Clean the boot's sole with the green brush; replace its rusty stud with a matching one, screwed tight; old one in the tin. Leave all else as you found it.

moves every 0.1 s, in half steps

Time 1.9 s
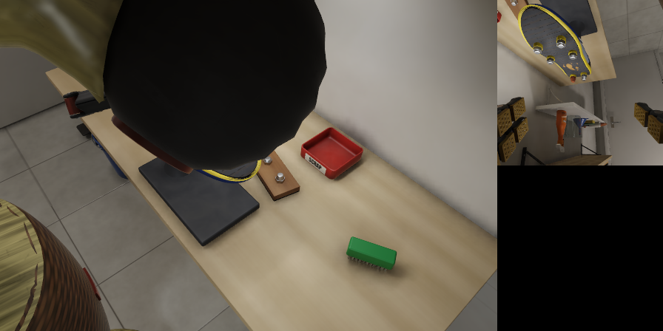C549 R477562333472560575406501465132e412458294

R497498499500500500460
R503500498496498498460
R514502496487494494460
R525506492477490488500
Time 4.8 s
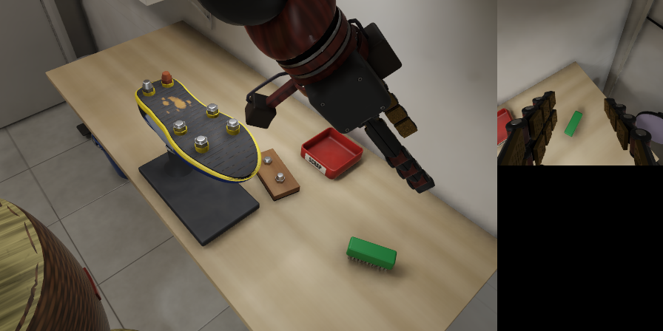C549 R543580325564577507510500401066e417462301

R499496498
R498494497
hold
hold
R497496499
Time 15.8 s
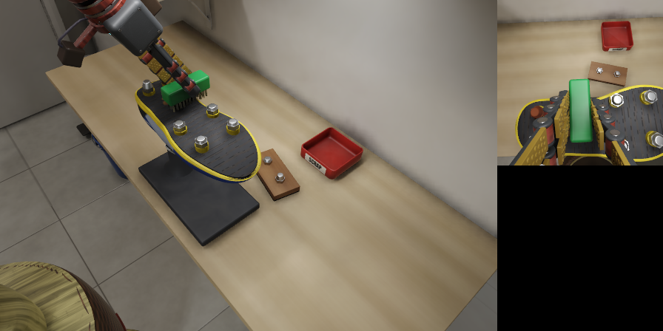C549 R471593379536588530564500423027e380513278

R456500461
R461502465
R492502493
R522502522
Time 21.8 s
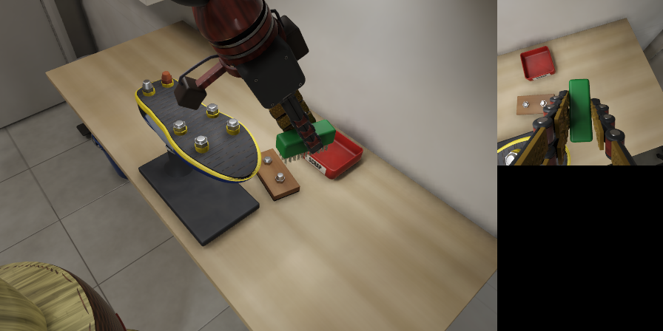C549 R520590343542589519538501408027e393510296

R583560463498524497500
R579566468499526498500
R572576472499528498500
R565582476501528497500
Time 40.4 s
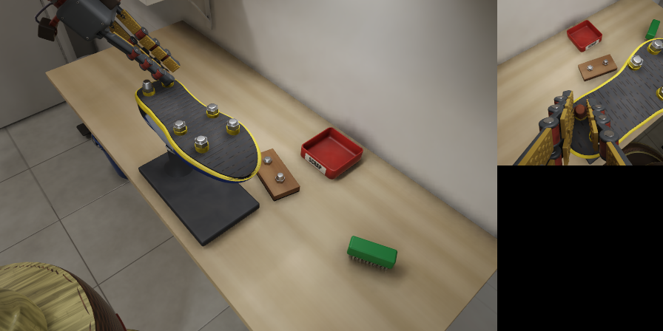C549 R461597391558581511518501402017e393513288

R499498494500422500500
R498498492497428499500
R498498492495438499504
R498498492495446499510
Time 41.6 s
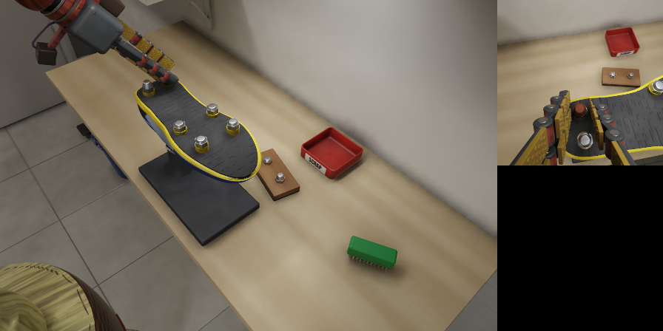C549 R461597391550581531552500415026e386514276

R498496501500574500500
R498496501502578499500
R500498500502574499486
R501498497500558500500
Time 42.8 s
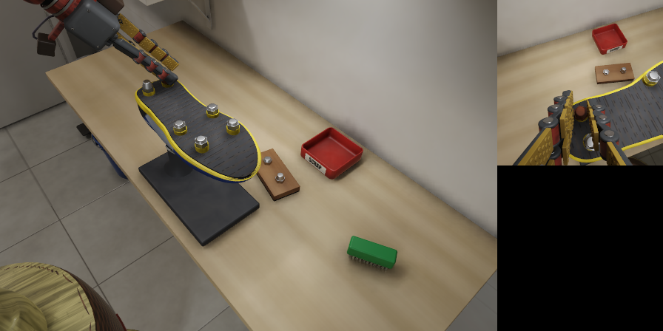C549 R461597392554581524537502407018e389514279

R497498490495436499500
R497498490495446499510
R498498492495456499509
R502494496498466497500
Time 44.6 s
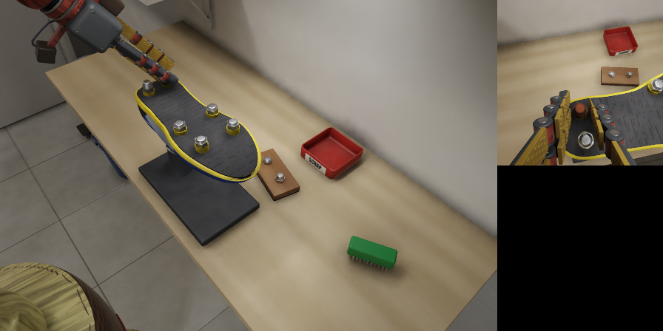C549 R461597391552581526545500411026e387514277

R498496501502576499500
R500496500502576499500
R499498498500572500486
R499498498500556500500
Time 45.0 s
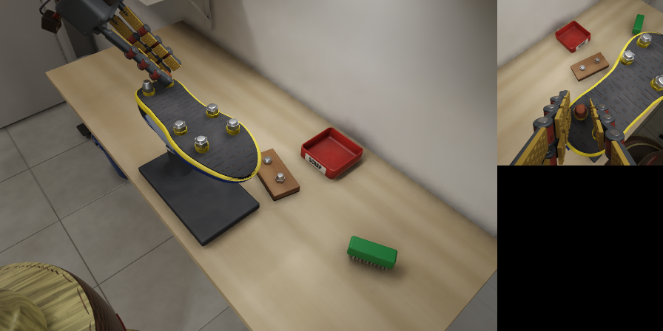C549 R461597392559581499498500400026e395512294

R499498498500534500500
R500496496501506502500
R500496493501482502500
R500496493502456499500
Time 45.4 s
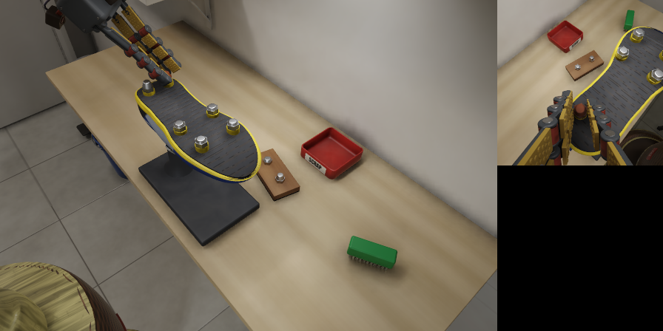C549 R461597392559581496494500400019e395512297

R499496494502436499500
R499496494500426500500
R499498494497422499500
R500498496497428499500
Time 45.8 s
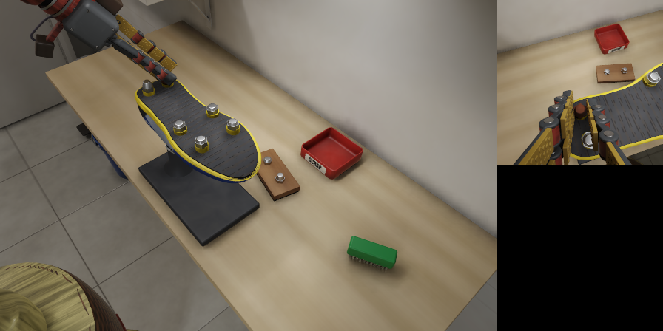C549 R461597391552581528547501412017e389514279

R500498496497438499500
R500498496496448498510
R500498496498458497500
R500498496499472498500
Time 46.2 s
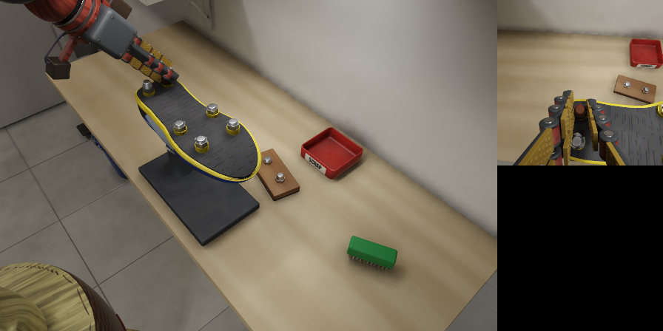C549 R461597391538581545575501434017e381514273

R501498497499496498500
R498498497497518499500
R499496498497536499500
R499496498499548498500
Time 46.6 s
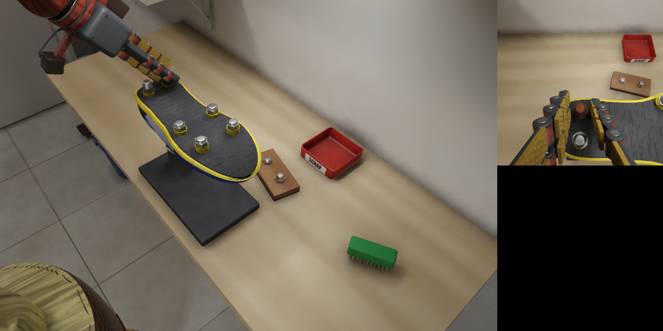C549 R461597391545581537564500423027e383514274

R499498498502556499500
R500496500502568499500
R498496501500578500500
R499496503500578500500
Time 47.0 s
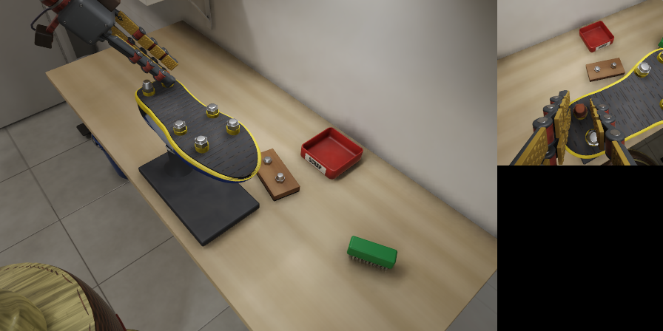C549 R461597391558581510518500402027e391513284

R500498500500572500485
R499498498500556500500
R498498497500536500500
R499496494502506499500
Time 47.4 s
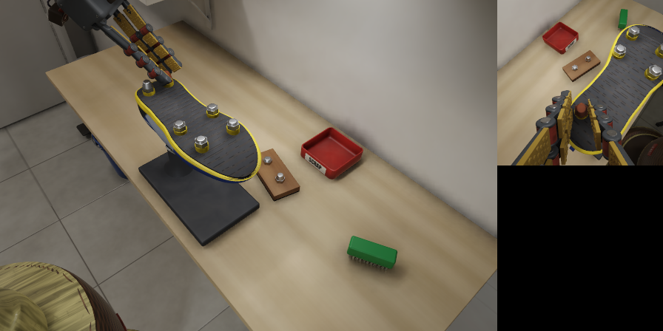C549 R461597392558581489483499401019e396512300

R500496493502480499500
R500496496501454502500
R500496496498436501500
R501496495500426500500
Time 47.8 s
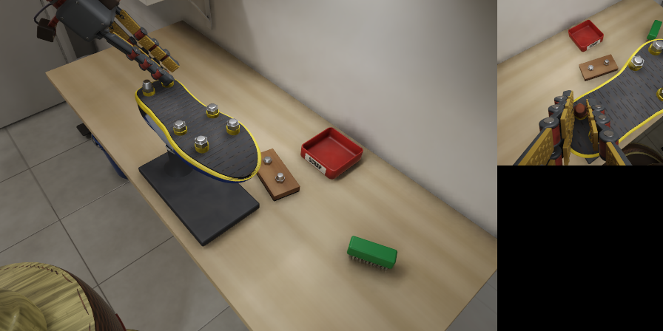C549 R461597391558581508513500401017e393512288

R500498493500422500500
R501498495497430499500
R500498496495440499500
R500498496496448498510
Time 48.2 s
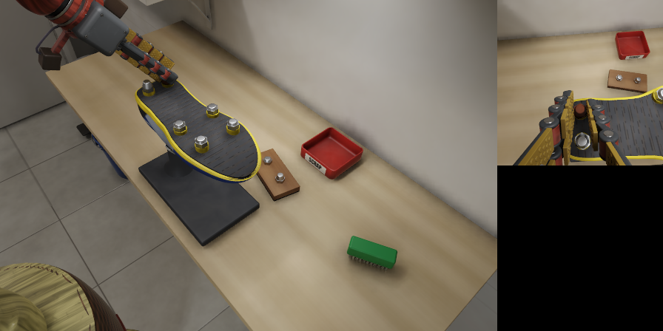C549 R461597391544581539565501424017e384514275

R500498496498458497500
R501498497498472497500
R501498497499496498500
R499498498499518498500
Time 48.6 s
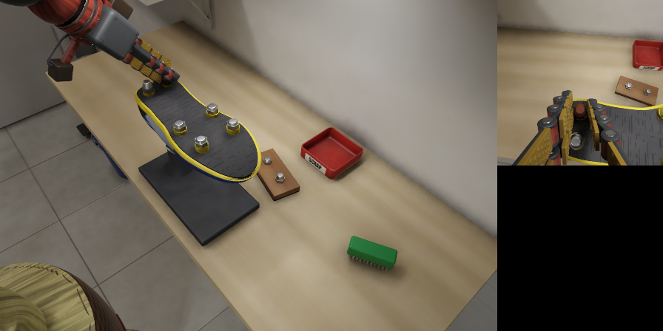C549 R461597391539581544574501433023e381514274

R498496497497538499500
R498496497499550498500
R499496498500558500500
R500496500502568499500
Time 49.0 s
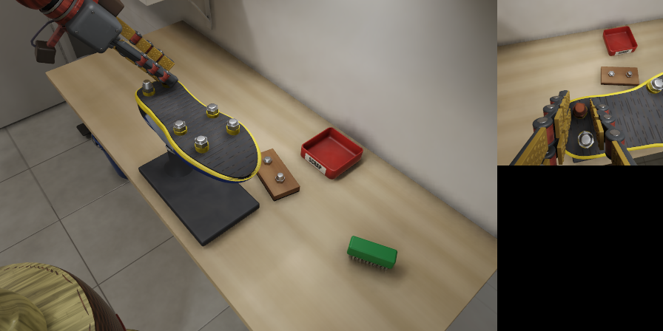C549 R461597391551581529550500413027e387514277

R499496503502574499500
R499496503500576500500
R499498498500572500486
R499498498500556500500
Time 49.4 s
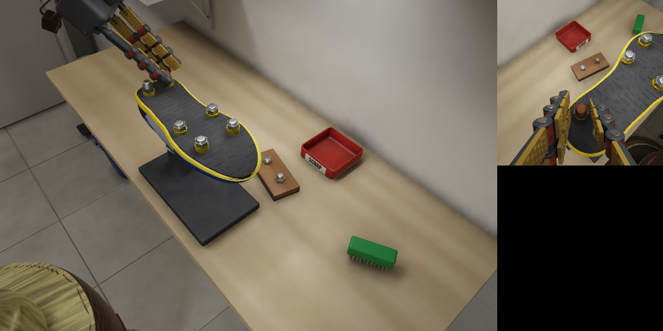C549 R461597392559581496493500400027e395512294

R500498496500536500500
R499496494501508502500
R499498494501480502500
R499496494502454499500
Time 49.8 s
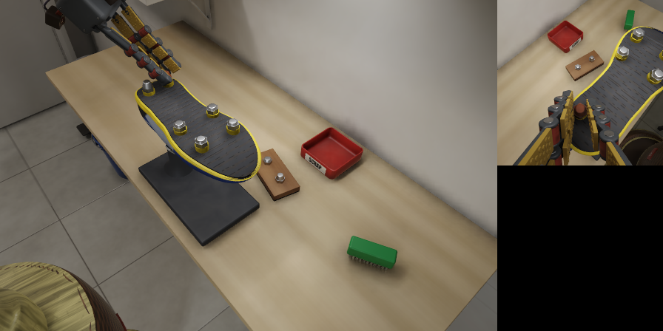C549 R461597392559581497494500400017e395512297

R499496494500436500500
R501496495500426500495
R500498493498422501500
R500498496497428499500
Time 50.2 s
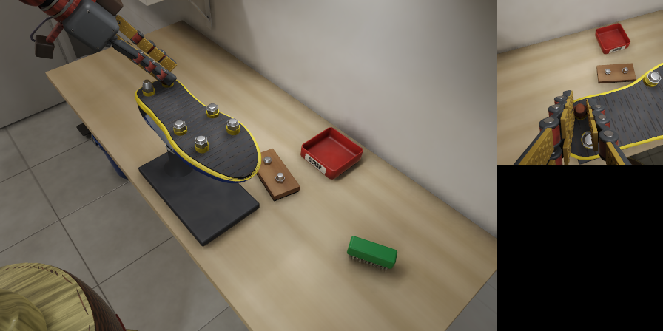C549 R461597391553581525541502409017e388514278

R500498496496440498500
R500498496496448498510
R501498497496458498500
R501498497498470497500
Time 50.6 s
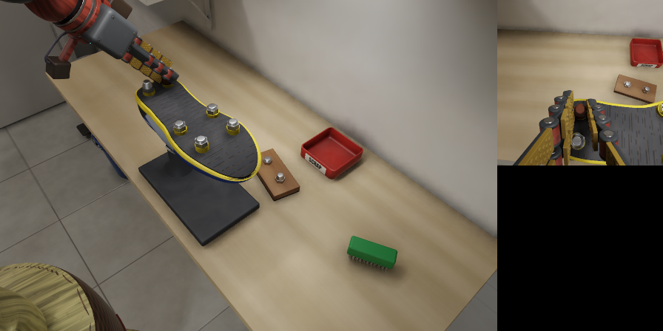C549 R461597391538581545575501434017e381514274

R501498497498484497500
hold
hold
hold
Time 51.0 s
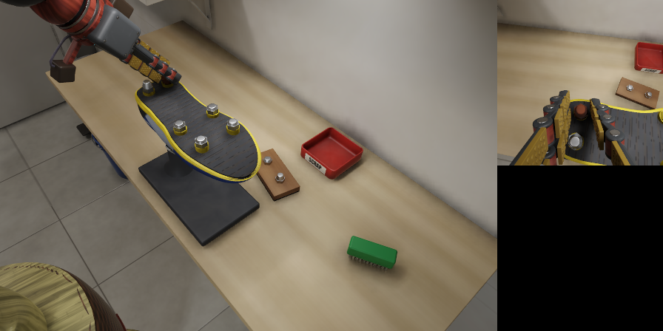C549 R461597391537581546578500438027e380514274

hold
hold
hold
R500496496500512500500
R498496497501524502500
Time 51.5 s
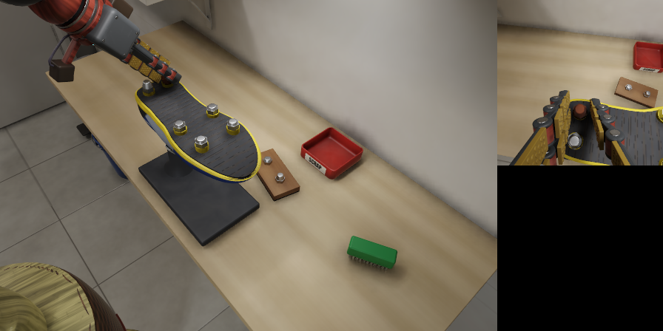C549 R461597391538581544576500435027e381514273

R497496499501538502500
R497498499500548500500
R497498499500554500500
R500496500502564499500
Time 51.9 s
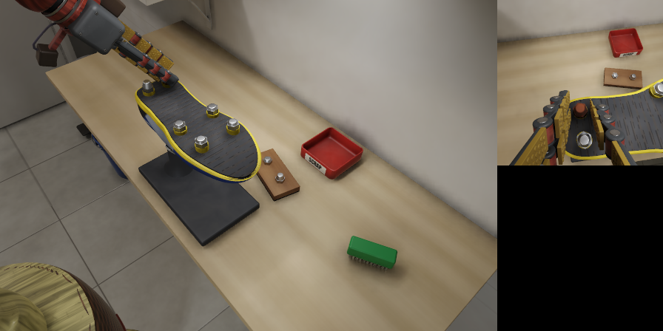C549 R461597391550581530551500414027e387514276

R500496500502574499500
R498496501502578499500
R498498501500574500485
R500498500500558500500
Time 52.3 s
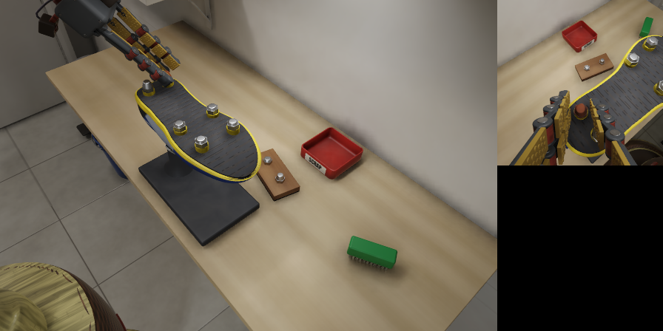C549 R461597392559581500499500400027e394512293

R501498497500536500500
R499496494500508500500
R498496492501484502500
R498496492501458502500
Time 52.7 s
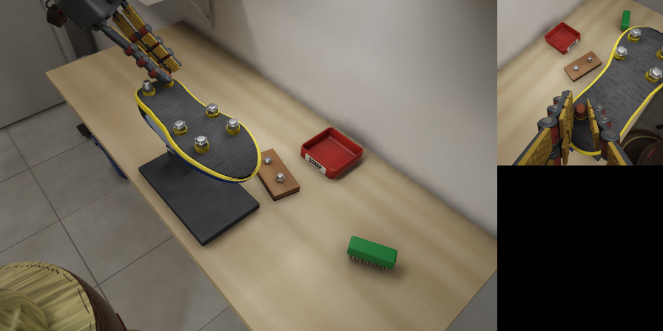C549 R461597392559581493489500401018e395512297

R500498496500438500500
R500498493500426500500
R500498493498422501500
R501498495497428499500
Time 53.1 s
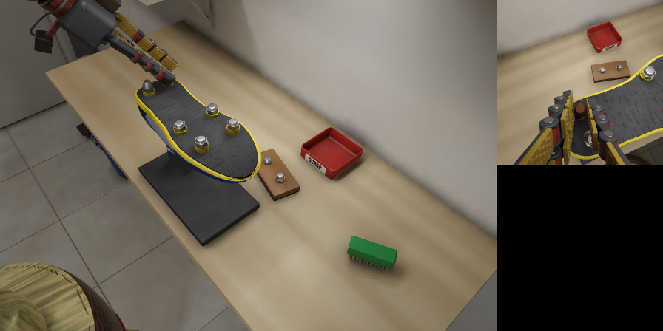C549 R461597391553581525540502408017e389513279

R500498496496440498500
R500498496496446498510
R501498495497456499500
R502498496499470498500
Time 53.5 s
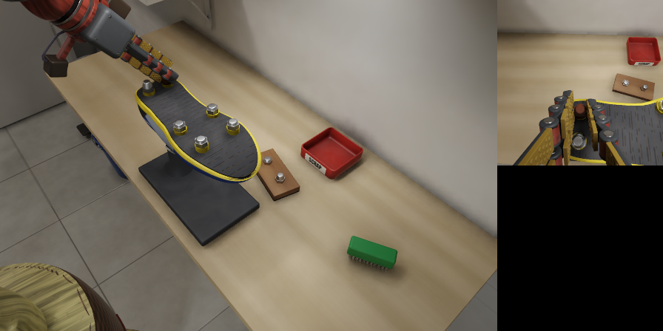C549 R461597391539581544573502432017e381514273

R501498497498494497500
R499498498498516497500
R499498498497536499500
R498496497500548500500
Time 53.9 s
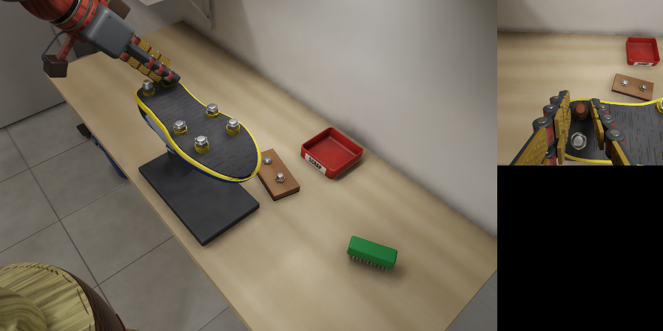C549 R461597391543581540568500426027e383514274

R499496498500554500500
R499494498502564499500
R498496501502574499500
R499498503500576500500
